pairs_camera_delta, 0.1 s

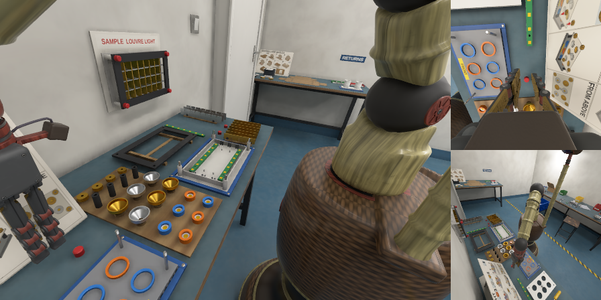R -305 146 326, -9 85 52, -92 -27 27, 26. Base. Camera 412, 7 -86 -50

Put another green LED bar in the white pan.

position x=-28 y=+24 z=-42 rotation rx=-0.6 ry=+0.2 rz=-0.4 | base forward=+0 left=+0 turn_left=+0.0
